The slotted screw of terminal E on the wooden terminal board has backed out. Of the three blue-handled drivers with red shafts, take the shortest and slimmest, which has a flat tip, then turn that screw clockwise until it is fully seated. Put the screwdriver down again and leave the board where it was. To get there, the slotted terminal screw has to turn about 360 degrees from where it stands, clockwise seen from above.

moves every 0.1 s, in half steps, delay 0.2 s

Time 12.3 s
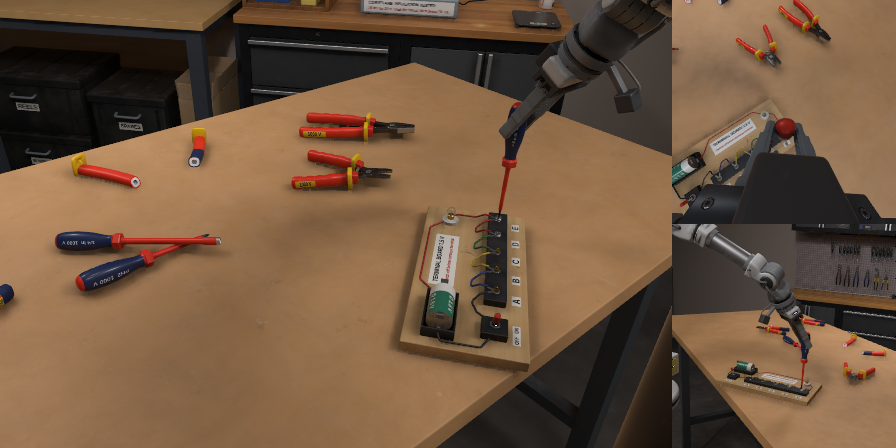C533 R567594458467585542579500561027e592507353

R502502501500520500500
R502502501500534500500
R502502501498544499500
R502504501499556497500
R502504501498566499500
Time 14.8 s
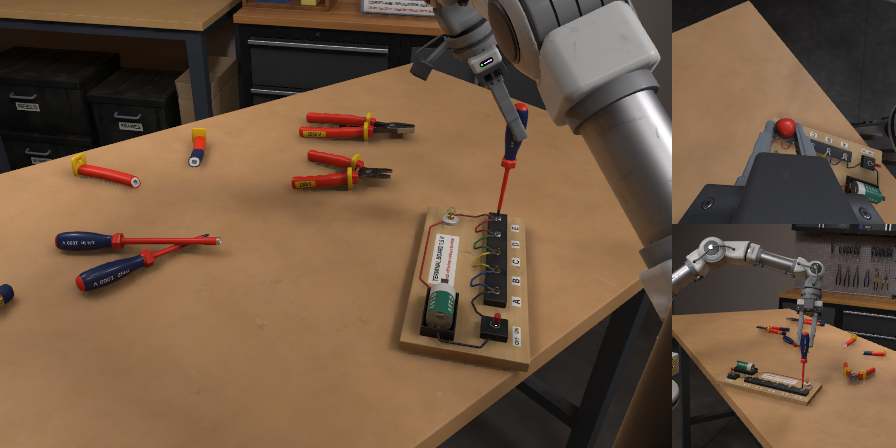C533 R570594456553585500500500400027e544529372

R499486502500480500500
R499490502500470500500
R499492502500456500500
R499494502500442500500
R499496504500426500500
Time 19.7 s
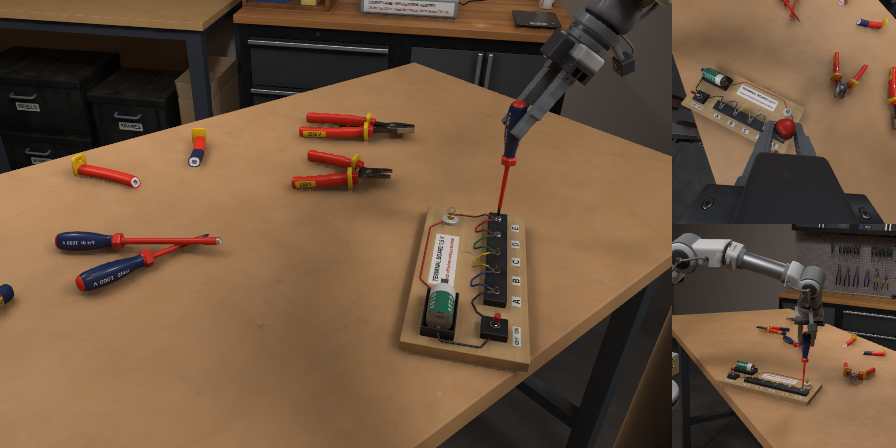C533 R567593457446584494486498599027e603527377

R498502493
R498502493
R499504497
R501502504
R501502504
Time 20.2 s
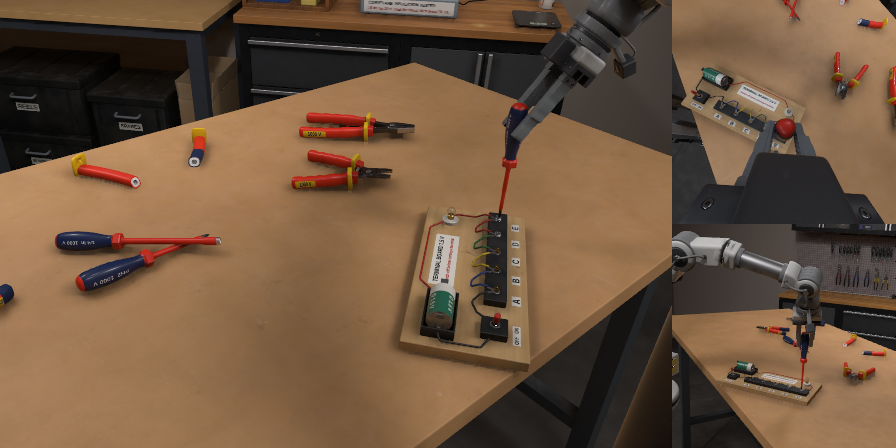C533 R567594456446584495486497599027e603526375

hold
hold
R499502502500510500500
R501502503500522500500
R501502503502536501500
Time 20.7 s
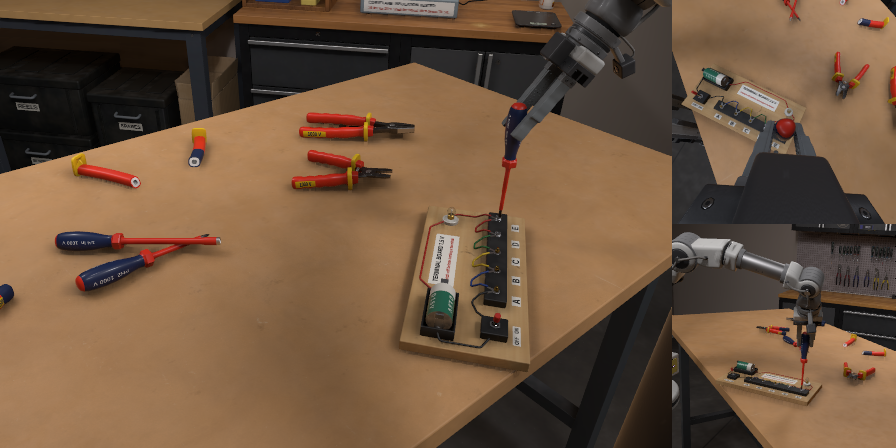C533 R567594456446584494486498599027e603527376

R501502503501548498500
R501502504501562498500
R501502504498572499500
R503502503498576499500
R501502503498576499500
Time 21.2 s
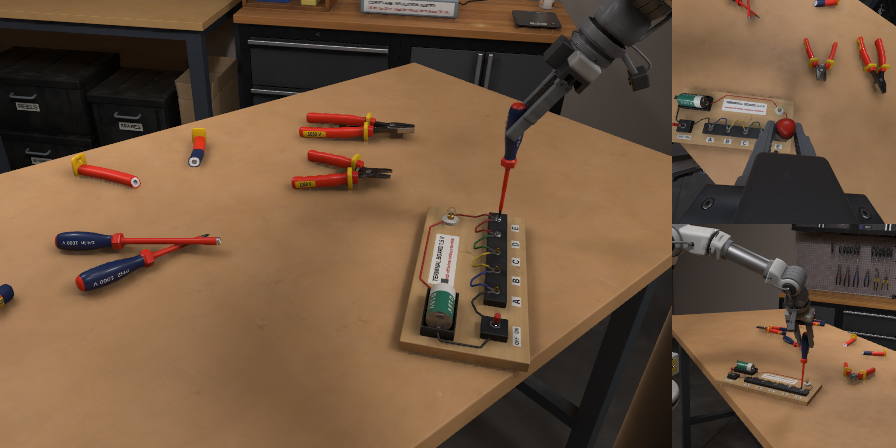C533 R567594457448584517527497596027e602517366

R501502503498578499500
R503502503497578501500
R503502503497576501500
R503502503497578501500
R502502501497576501500
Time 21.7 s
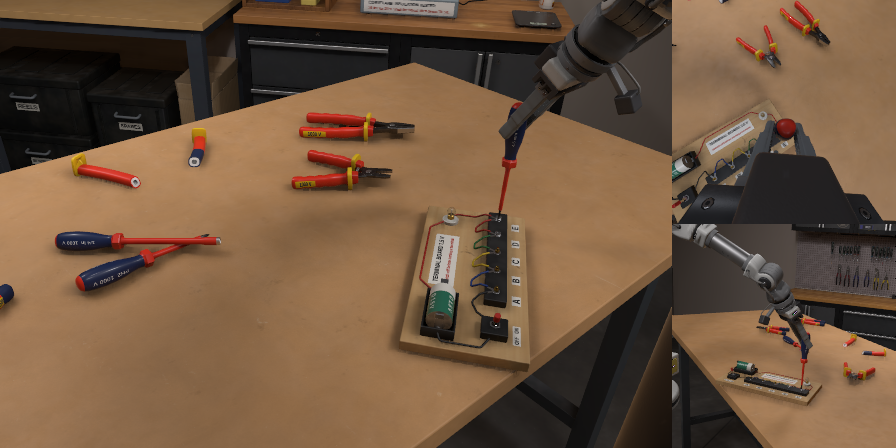C533 R568594458471584546582497557027e590506352

R502502501497576501500
R502502501499574502500
R501502503499576502500
R502502501499576502500
R502502501500578500500
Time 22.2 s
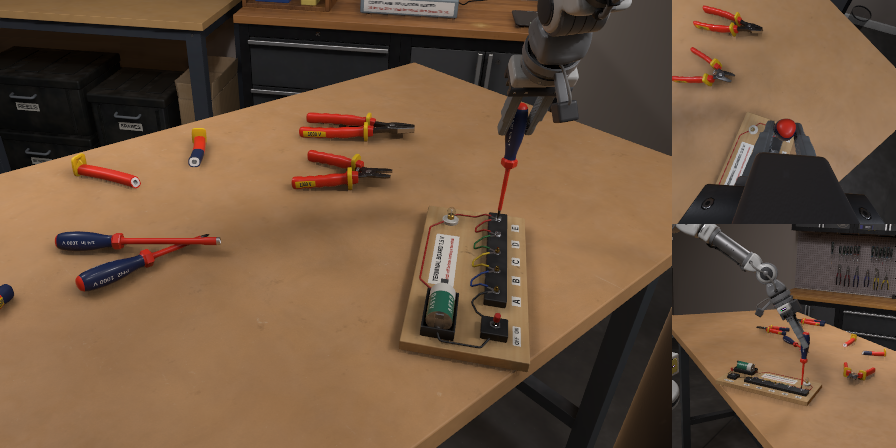C533 R569594458505584554600497494027e573504347

R503502499500578500500
R503500499500578500500
R503500499500580500500
R503500499502580501500
R503500499502578501500
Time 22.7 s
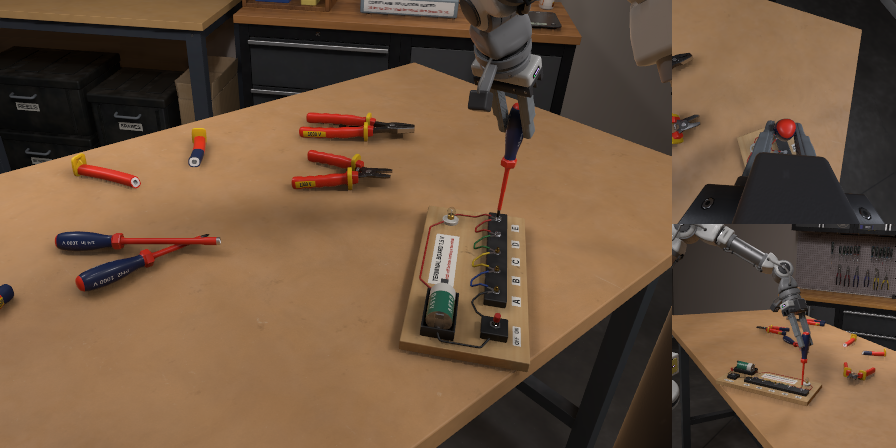C533 R569594458538584538574497433027e553510352

R501500496502576501500
R501500498502566501500
R501502498502554501500
R501502498502540501500
R500502500502526501500
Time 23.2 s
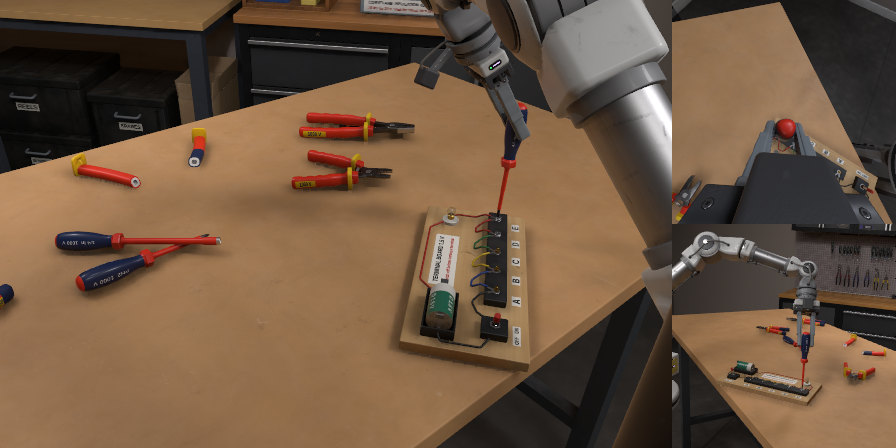C533 R570594457554584507518497402027e542526367

R500498500502510501500
R499494502502494501500
R499488502502488501500
R499484502502488501500
R500488500500482500500e495484479
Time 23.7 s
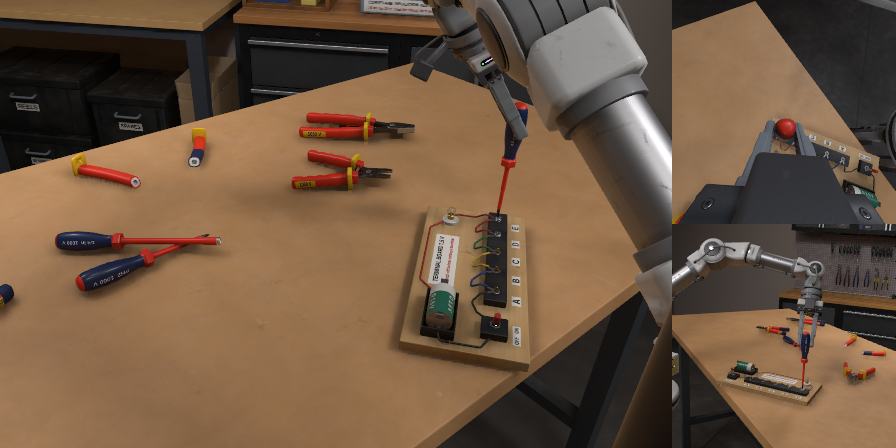C533 R570593457554584501506498400027e542531372

R499490502500474500500e495476471
R499492502501460498500e504462459
R501494504500444500500
R499496502500428500500
R499496504500414500500
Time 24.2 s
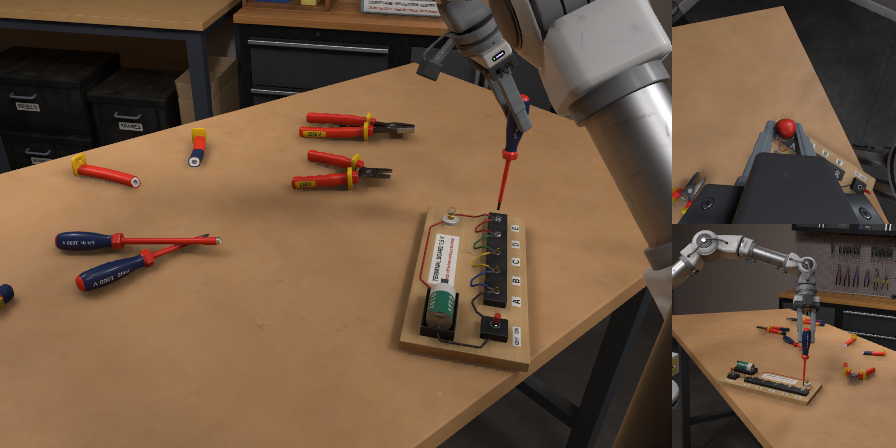C533 R570591458552584515530498405027e542524366

R497496503500406500500
R494496504500406500500
R494498504500408500500
R495498502499410502500
R496498501499414502500
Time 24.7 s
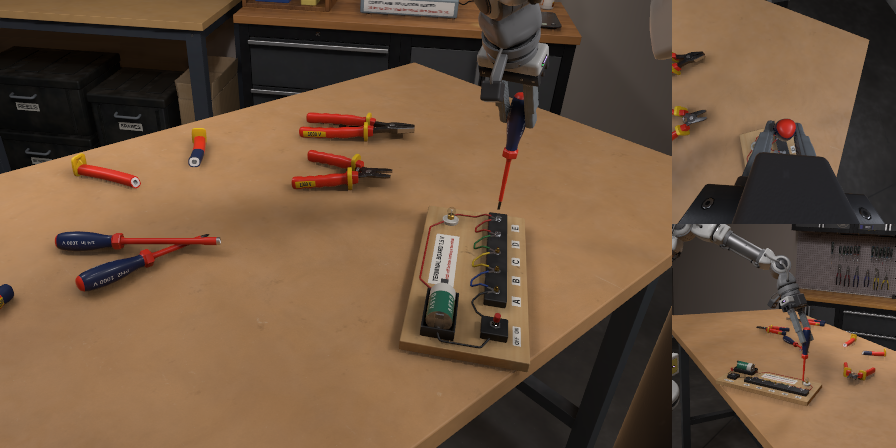C533 R569590459528584547588498452027e556508350

R496498501500420500500
R496500501500424500500
R496500501500424500500
R496498501500424500500
R494500500500418500500
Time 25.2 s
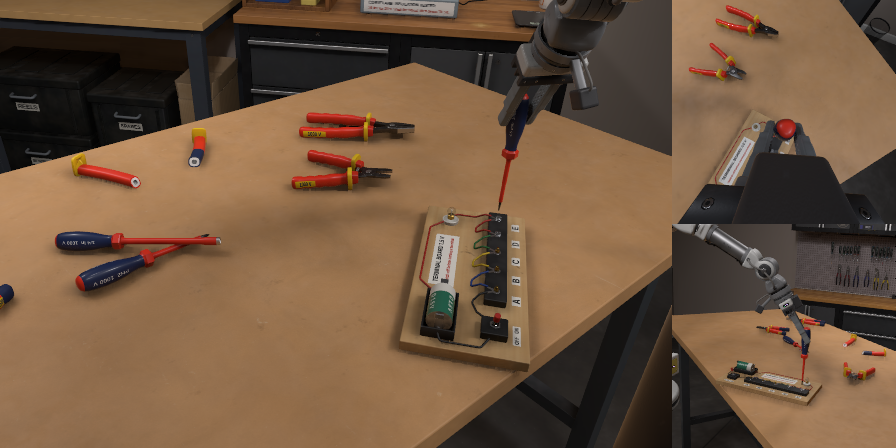C533 R568590459490584553598498522027e576503346

R492502497500410500500
R495502496499404502500
R496502494499404502500
R498502493502410501500
R498504493502420501500
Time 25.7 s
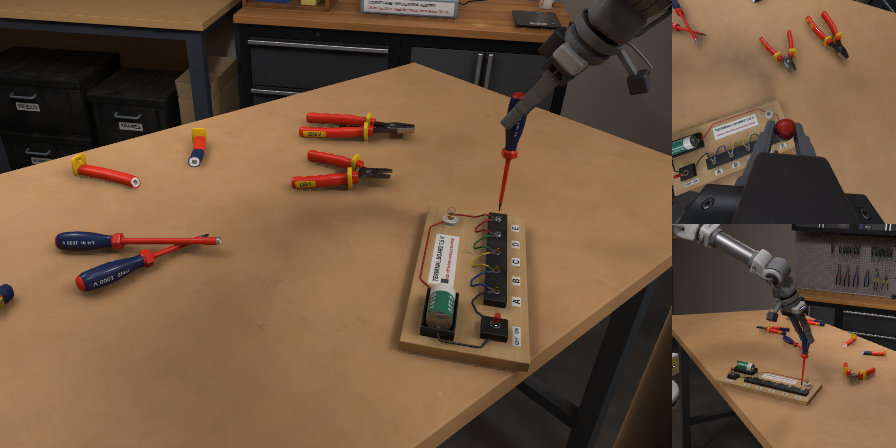C533 R566590458456584531556498583027e592508355

R499502496500436500500
R499504497500450500500
R499502497500462500500
R501502498500474500500
R501500498500486500500
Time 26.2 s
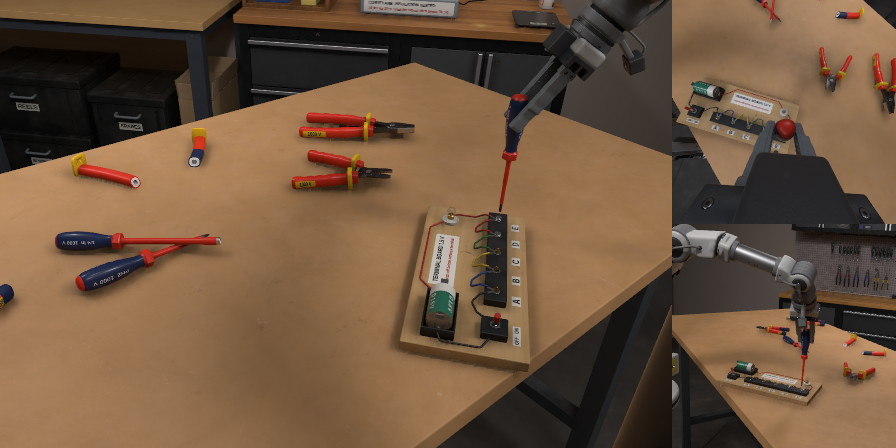C533 R566591457446584502499498600027e600521371

hold
hold
R500500500500500500500
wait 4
R501504498500492500500
R501508498502486501500
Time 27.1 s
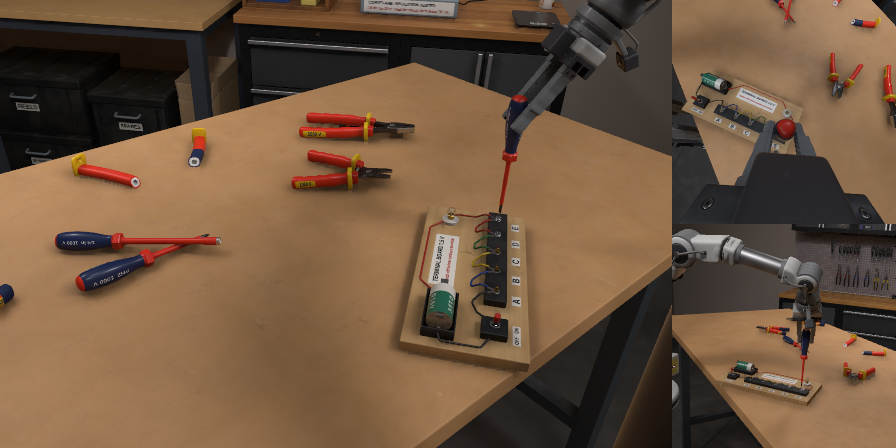C533 R566591456446584496490498599027e601524374

R501510498502486501500
R501508498501490503500
R501506498
R502504501500498500500
R501502503
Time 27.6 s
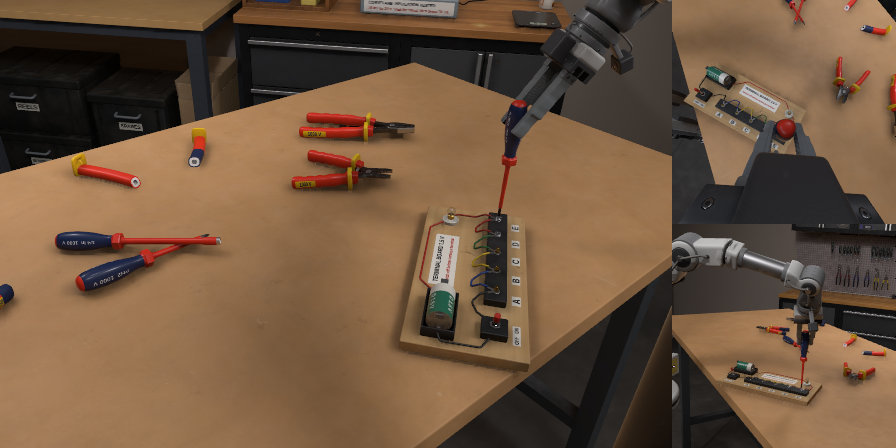C533 R566593456446584492481497598027e601527376

R501500504
R501500504
R501500504
hold
R501502503
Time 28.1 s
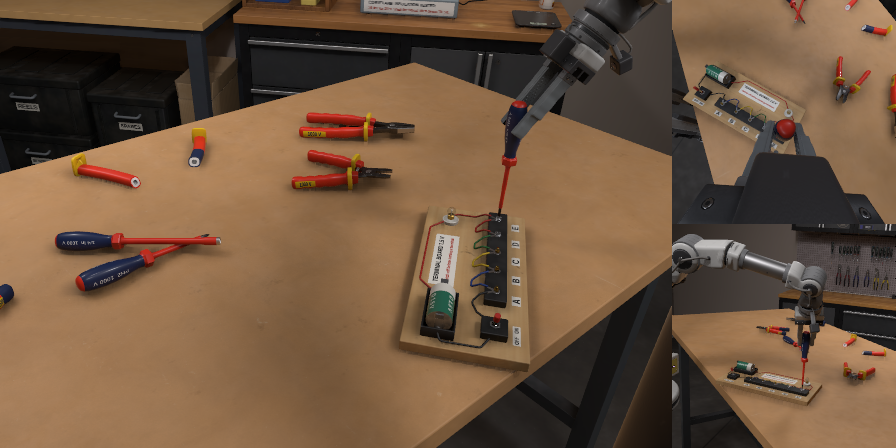C533 R566593457446584492481497598027e601528377

R500500500
R499500497
R499500496
R498502493e493492495
R500502494
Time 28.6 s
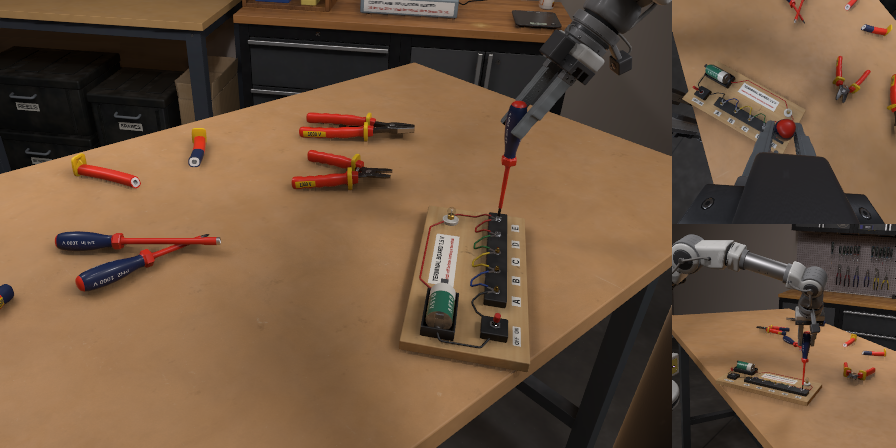C533 R566593457446584492481497598027e601528378

hold
R500502500
R499502504
hold
hold
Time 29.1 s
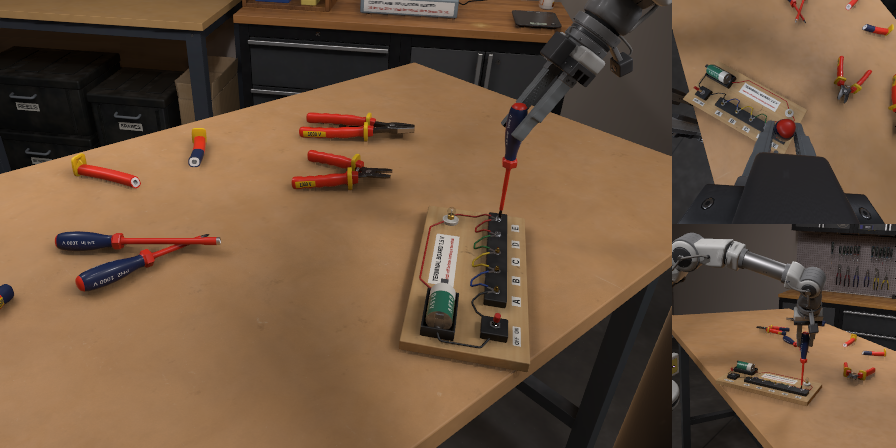C533 R566594456446584492481497598027e600527377

hold
R501502503500510500500
R501502503500522500500
R501502503500534500500
R501502503500544500500
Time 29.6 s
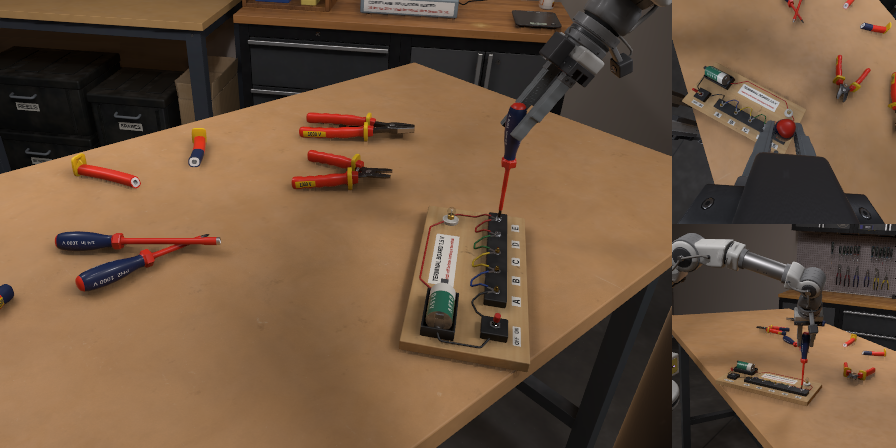C533 R566594457445584494485497599027e600527377

R501502504500558500500
R501502504501568498500
R502502505499574497500
R503502503498574499500
R503502503497574501500
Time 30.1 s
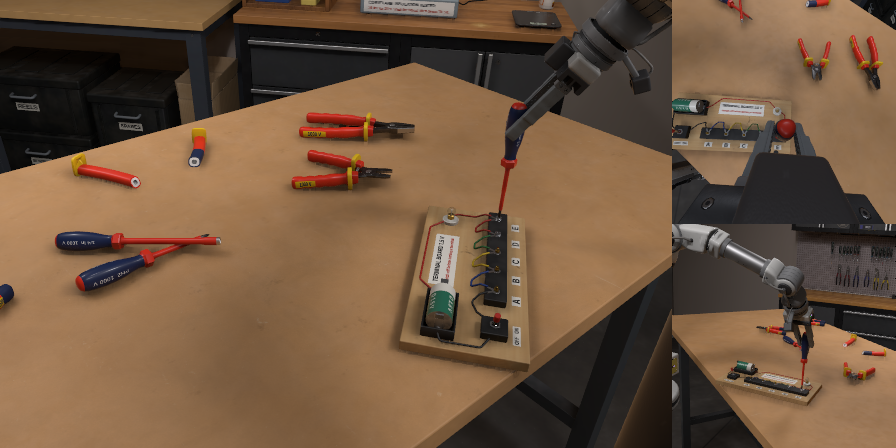C533 R566594457449583521532496595027e598515365

R503502503498574499500
R503502503498574499500
R503502503497574501500
R504504501497576501500
R504504501498578499500
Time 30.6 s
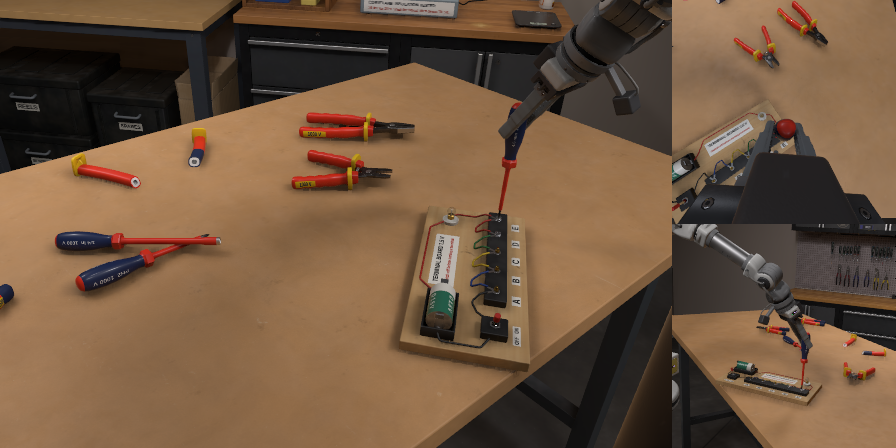C533 R567594458472584547582496556027e587506352

R504504501500576500500
R504504501500576500500
R504502501500578500500
R502502501500574500500
R504500501500560500500
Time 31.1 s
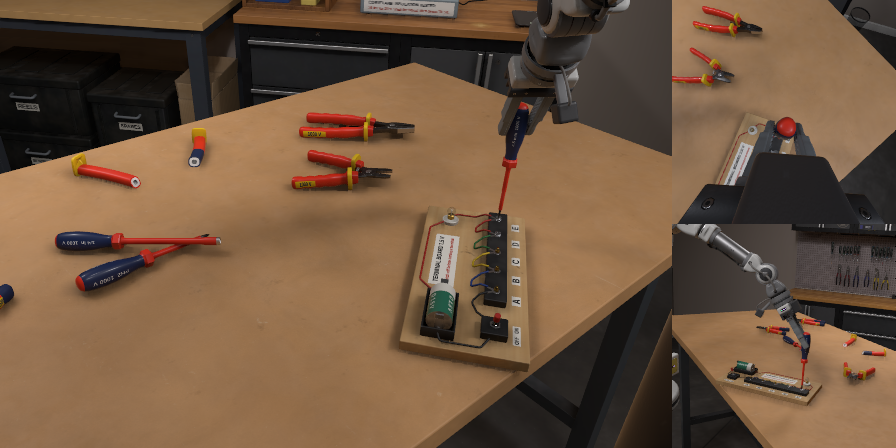C533 R569594458506584554600497495027e570504347

R504500499500542500500e445518511
R504500501500524500500
R500500500500508500500
R499500502500486500500
R499500502500468500500
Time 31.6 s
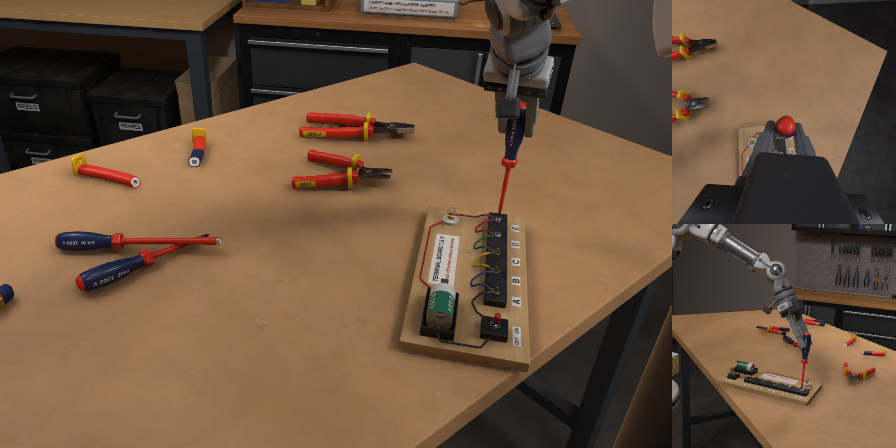C533 R569594458525584549591497458027e556508349

R497500501500454500500
R497498501498444499500
R496498499498448499500
R498496499501460498500
R498494499501476498500
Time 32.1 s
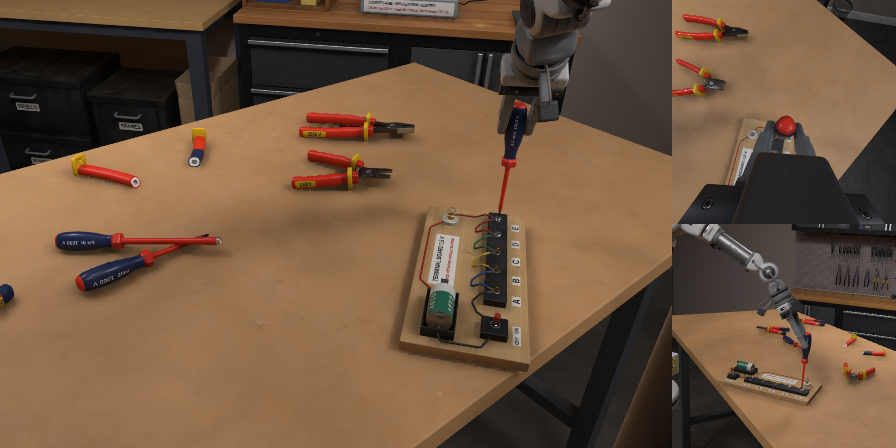C533 R568594459507584554600498492027e565505347

R500492500
R501488503
R499486502
R499488502
R499492502
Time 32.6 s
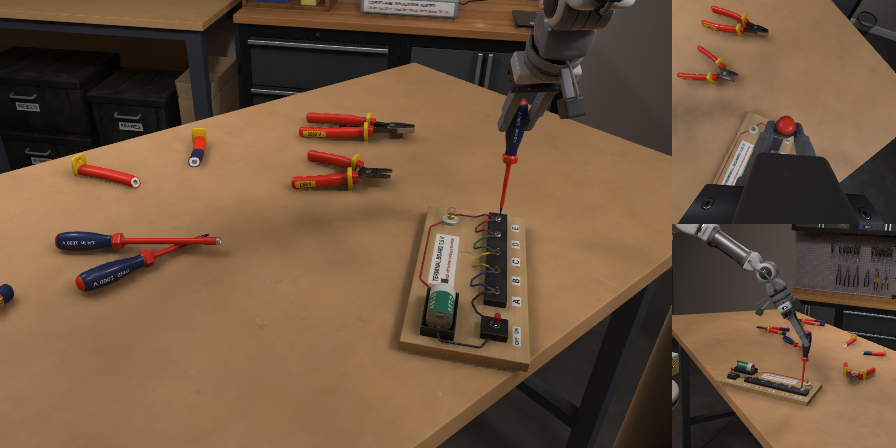C533 R568592459499584555600497506027e572503347

hold
hold
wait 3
R499506496502498501500
R498510493504496499500
R498512493504494499500
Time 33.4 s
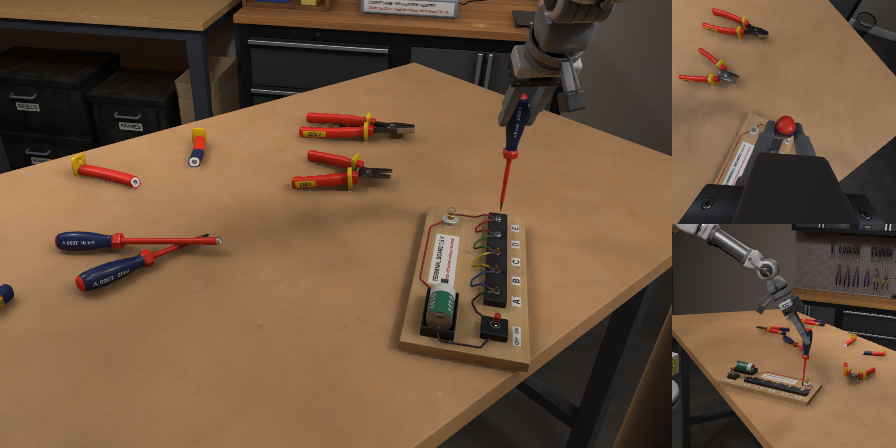C533 R568591459499584555600497506027e572503346

R498508495
R501506496
R500504500
hold
R502502501
